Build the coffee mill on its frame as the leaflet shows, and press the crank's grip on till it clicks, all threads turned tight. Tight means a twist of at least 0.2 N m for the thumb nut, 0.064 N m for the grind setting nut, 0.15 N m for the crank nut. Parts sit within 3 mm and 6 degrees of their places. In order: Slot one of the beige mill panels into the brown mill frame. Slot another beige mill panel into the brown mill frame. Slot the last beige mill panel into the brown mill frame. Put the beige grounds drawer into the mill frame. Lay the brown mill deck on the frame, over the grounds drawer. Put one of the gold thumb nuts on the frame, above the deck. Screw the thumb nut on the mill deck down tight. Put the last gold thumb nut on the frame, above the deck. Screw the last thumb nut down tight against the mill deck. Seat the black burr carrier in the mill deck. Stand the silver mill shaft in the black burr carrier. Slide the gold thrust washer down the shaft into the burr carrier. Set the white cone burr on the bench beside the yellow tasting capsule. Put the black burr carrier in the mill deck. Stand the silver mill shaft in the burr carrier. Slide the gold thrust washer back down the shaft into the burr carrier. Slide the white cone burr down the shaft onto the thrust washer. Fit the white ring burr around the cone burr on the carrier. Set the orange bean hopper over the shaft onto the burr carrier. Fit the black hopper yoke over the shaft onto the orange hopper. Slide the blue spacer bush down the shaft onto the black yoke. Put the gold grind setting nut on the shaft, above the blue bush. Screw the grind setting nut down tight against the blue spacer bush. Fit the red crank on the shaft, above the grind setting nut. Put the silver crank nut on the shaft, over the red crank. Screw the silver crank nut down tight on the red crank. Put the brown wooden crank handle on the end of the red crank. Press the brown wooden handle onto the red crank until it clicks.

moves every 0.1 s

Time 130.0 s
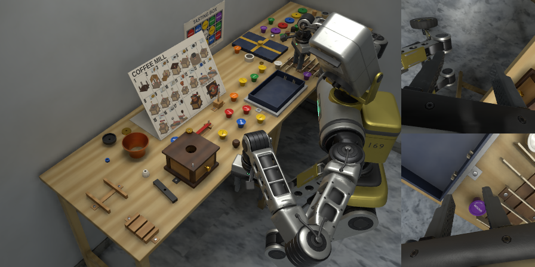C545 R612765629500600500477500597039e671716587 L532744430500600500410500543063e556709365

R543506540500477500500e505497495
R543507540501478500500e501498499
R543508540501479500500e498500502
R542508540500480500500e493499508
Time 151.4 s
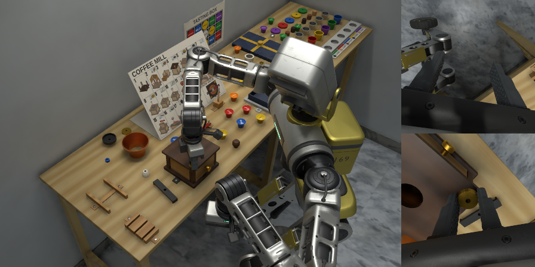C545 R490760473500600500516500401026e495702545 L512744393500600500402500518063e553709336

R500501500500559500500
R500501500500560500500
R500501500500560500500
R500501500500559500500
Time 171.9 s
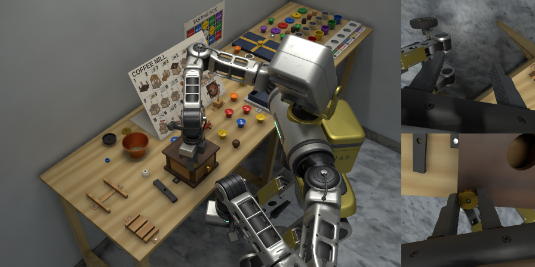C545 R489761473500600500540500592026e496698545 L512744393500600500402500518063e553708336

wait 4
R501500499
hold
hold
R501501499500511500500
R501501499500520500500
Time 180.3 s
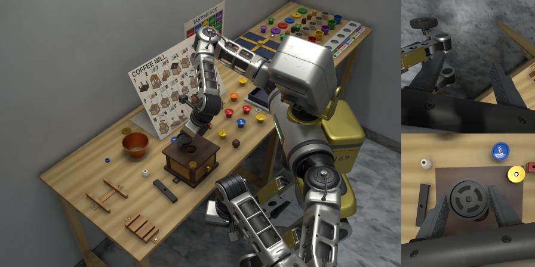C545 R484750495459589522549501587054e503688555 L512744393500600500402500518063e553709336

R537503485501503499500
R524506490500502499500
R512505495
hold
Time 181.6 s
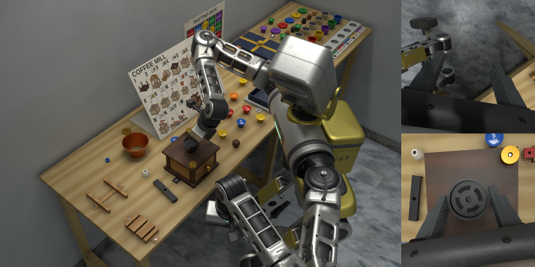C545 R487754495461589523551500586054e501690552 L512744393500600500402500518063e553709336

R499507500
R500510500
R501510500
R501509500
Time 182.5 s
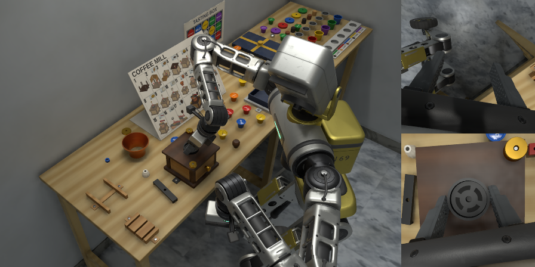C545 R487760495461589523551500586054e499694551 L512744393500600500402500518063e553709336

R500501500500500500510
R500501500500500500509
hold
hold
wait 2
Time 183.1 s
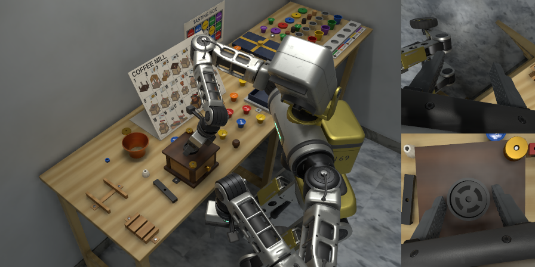C545 R487761495461589523551500586063e499694551 L512744393500600500402500518063e553709336

R500492500
R501485502
R501483509499500499500
R502485519499500498500e516491525
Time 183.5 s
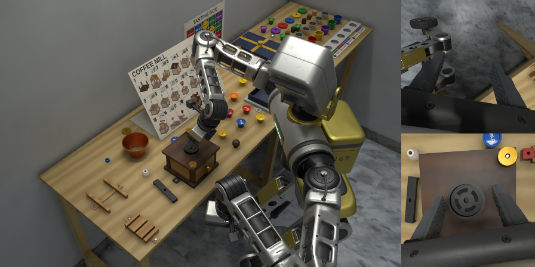C545 R488755497462590522551500586063e501691554 L512744393500600500402500518063e553709336

R504488534498500497500
R507491547497500495465
R509493555497500494500
R510495557497500493500
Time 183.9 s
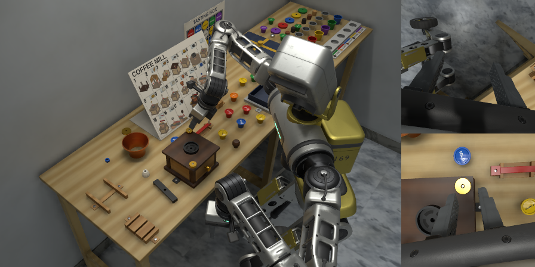C545 R491751518468593518550500586028e519693576 L512744393500600500402500518063e553709336

R511496558496500492500
R512497558495500491500
R514498558496501491500
R515498558496500491500
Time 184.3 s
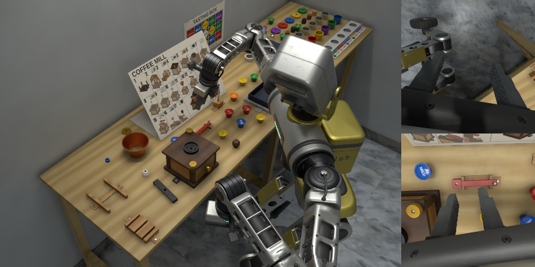C545 R497750543481598511551500586028e550705591 L512744393500600500402500518063e553709336

R516498558496500491500
R518499558496500491500e546524501
R521500556496500492500
R523501554496500493500e538512496
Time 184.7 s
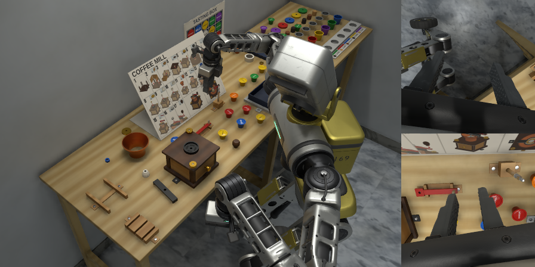C545 R506749568493600503551501586028e572715592 L512744393500600500402500518063e553709336

R525503548497500494500e535499495
R526505539499500495500e531492494
R521508525500500496500e524489495
R515511512500500498500e519490496
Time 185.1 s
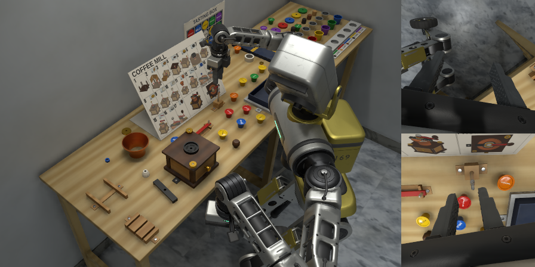C545 R516752582499600500551500586028e586713589 L512744393500600500402500518063e553708336

R507507504500500499500e509494498
R502502501
R500500500
hold
R500501499
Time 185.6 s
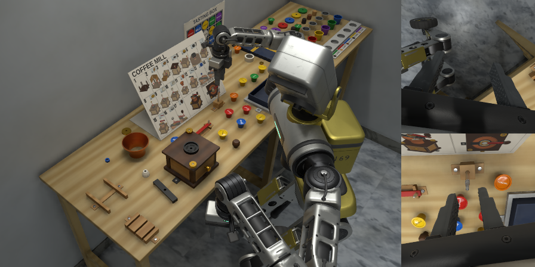C545 R518753582500600500551500586028e588712589 L512744393500600500402500518063e553709336

R499507500
R499515500
R499523500
R499526500
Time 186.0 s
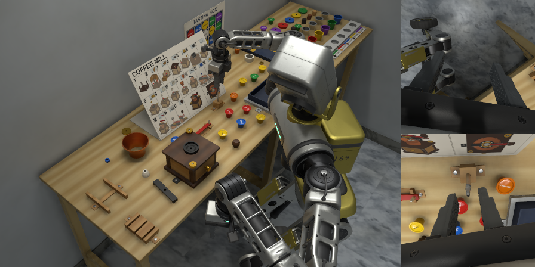C545 R517759582500600500551500586028e589711589 L512744393500600500402500518063e553709336

R500525500
R500522501e501501500
R500516501e500502500 Le501500501
R500510500e500502500
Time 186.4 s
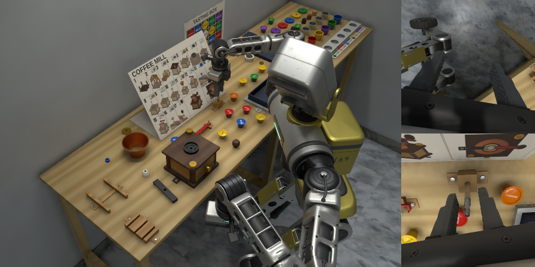C545 R517769582500600500551500586028e589712589 L512744393500600500402500518063e553709336

R500505499
hold
hold
R500500500500500500471
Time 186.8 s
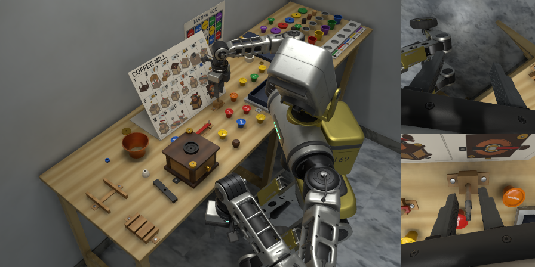C545 R517770582500600500551500586028e589712589 L512744393500600500402500518063e552709336

hold
hold
hold
hold
hold
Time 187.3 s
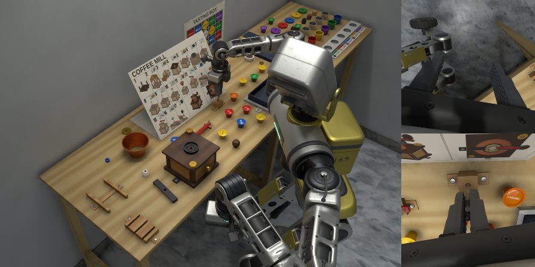C545 R517770582500600500551500586007e589711589 L512744393500600500402500518063e552709336

R500490500
R500479500
R499475496
R497475490
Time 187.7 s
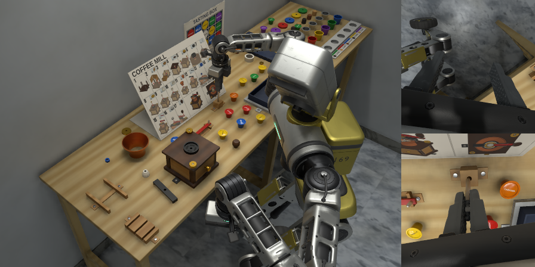C545 R517762581500600500551500586007e589711589 L512744393500600500402500518063e552709336

R493476477
R490479464e479501506
R487481453e467500507
R485482447e459497508
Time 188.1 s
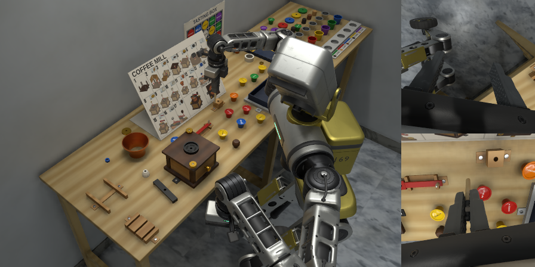C545 R512752564500600500551500586007e580711591 L512744393500600500402500518063e552709336

R485485443
R485487442
R484487443
R485487442
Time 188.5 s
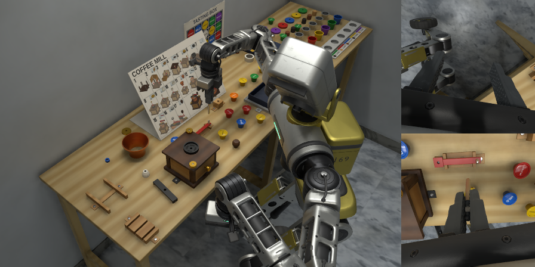C545 R505746539500600501550499586007e555707592 L512744393500600500402500518063e552709336

R485488442
R484489442e436485475
R484490442
R484490442
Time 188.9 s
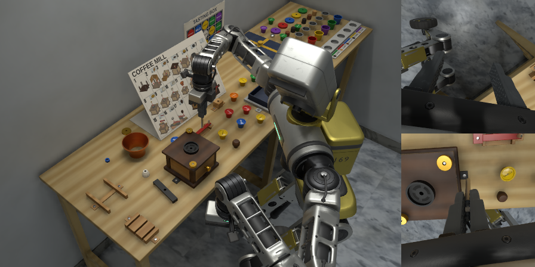C545 R498742514500600501551499586007e526701582 L512744393500600500402500518063e552709336

R485493444
R486496448
R489501459
R493504473
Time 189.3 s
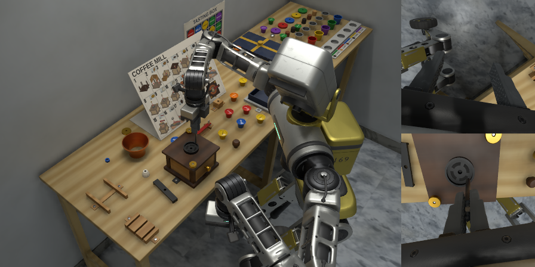C545 R492741494500600501551499586007e507698565 L512744393500600500402500518063e552709336

R497504488
R499502497
hold
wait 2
R497500502
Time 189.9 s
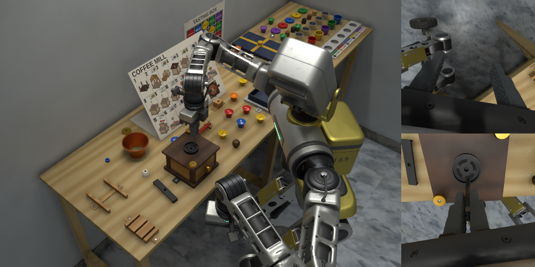C545 R491741492500600500551500586007e505698562 L512744393500600500402500518063e552709336

R493500504
R493500505
R494501504
R496501502
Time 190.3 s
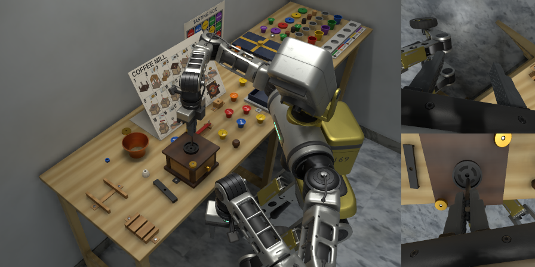C545 R489742494500600500551500586007e506698563 L512744393500600500402500518063e552709336

R498501501
R499505500
R500509500
R500511500
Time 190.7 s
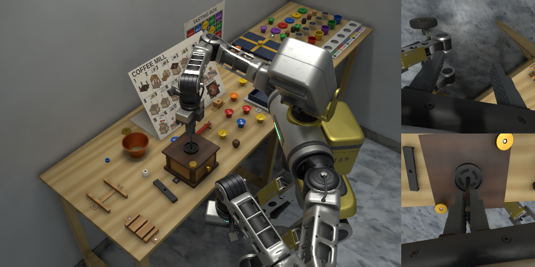C545 R488744494500600500551500586007e506699563 L512744393500600500402500518063e552709336

R500510500
R500509500
R500508500
R500505500
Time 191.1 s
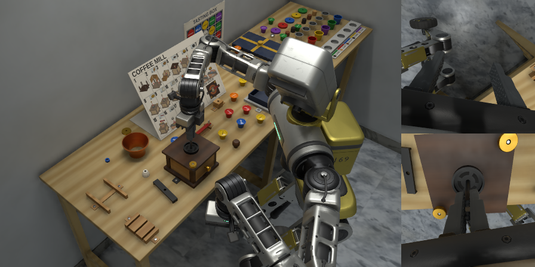C545 R488748494500600500551500586007e506701563 L512744393500600500402500518063e552709336

hold
hold
R500500500500500500515
hold
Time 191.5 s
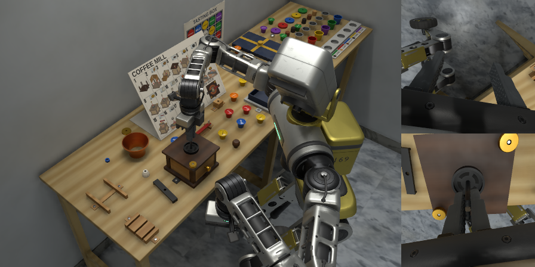C545 R488748494500600500551500586022e506702563 L512744393500600500402500518063e552709336

hold
hold
hold
hold
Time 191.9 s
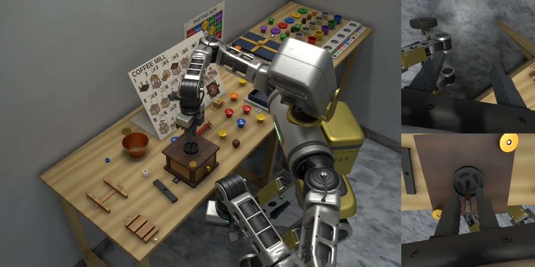C545 R488748494500600500551500586022e506702563 L512744393500600500402500518063e552709336

hold
R500490500e501491500
R500479500
R500472500
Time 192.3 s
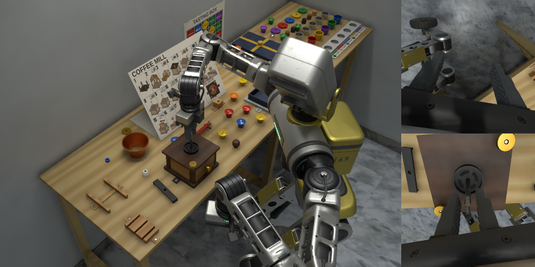C545 R488744494500600500551500586022e506698563 L512744393500600500402500518063e552709336

R501470501
R502476507500501501500
R504485515500502501500
R508494530501505501500
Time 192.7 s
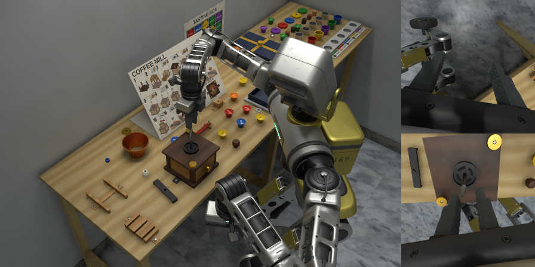C545 R489734497499600500552500585022e508695565 L512744393500600500402500518063e553709336

R512499543501507501512
R516503553502509502500
R518505557502511503500
R518507557503512503500
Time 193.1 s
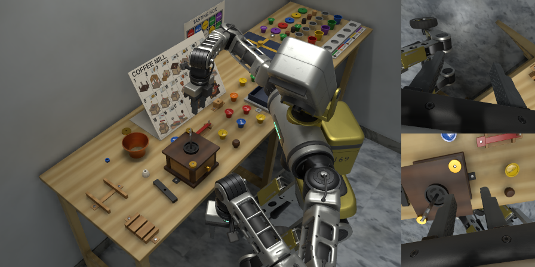C545 R496734519496600502563501578034e526699581 L512744393500600500402500518063e553709336

R519509557503513502500
R520509557503514502500
R520509558504515503500
R521510558505516503500
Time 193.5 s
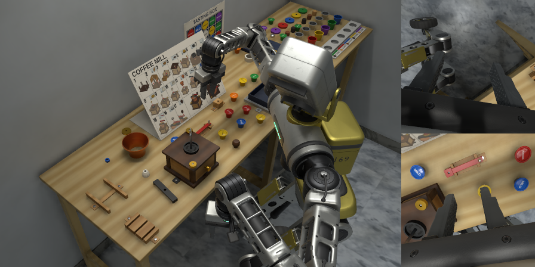C545 R505738544492599508578501563034e553706592 L512744393500600500402500518063e553709336

R522511557505516502500e562517503
R522512556504516502500e559514498
R522512556504517502500e560500493
R523512556505518502500e560485488 Le500499499
